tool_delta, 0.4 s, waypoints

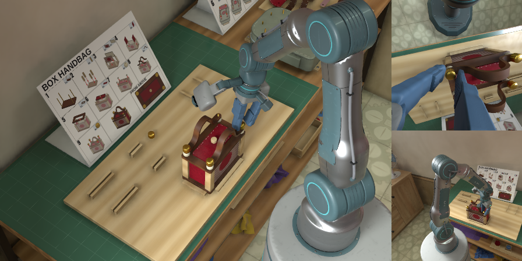R 120 1232 1067, -15 99 -7, -88 -16 -45, 25. Camera 1404, 0 76 65, 100 0 0

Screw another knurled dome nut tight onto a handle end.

R509495499500517395500
